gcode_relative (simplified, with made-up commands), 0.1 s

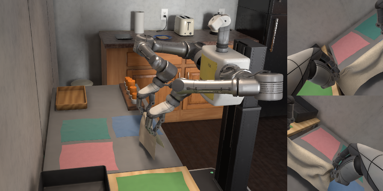R 520 198 168, 0 0 -100, 100 0 0, 0, tips 18 49 131, 24 64 134, 6 54 136, -11 53 131. L 520 394 168, 1 0 -100, -100 0 -1, 0, tips 19 -54 130, 24 -67 135, 7 -59 134, -11 -60 131. Base. Camera 862 1627 853, -21 -90 -38, -98 22 3

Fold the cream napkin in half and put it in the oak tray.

T1 G91 G1 X3.8 Y-0.3 Z0.1
T2 G91 G1 X4.2 Y0.5 Z-0.1
